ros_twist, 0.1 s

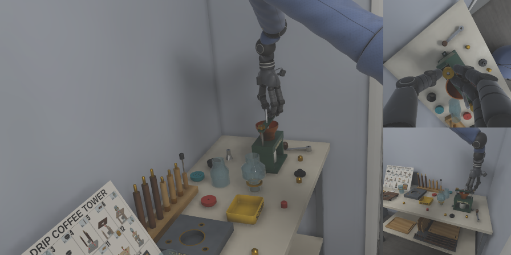R 373 -971 987, -1 0 -100, -48 88 1, 21, tips 0 -22 177, 15 22 178, -15 20 178. Base. Camera 506 687 1620, 11 -92 -37, -99 -6 -13

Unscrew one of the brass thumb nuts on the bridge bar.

twist: {linear: {x: -0.001, y: -0.002, z: -0.004}, angular: {x: 0.00, y: 0.01, z: -1.09}}
gripper: {position: 0.016}
thumb: {thumb_x: 0.000, thumb_y: -0.022, thumb_z: -0.006}
index: {index_x: 0.000, index_y: -0.010, index_z: -0.009}
middle: {middle_x: 0.000, middle_y: -0.011, middle_z: 0.000}
cmd_vel: {linear: {x: 0.000, y: 0.000}, angular: {z: 0.00}}
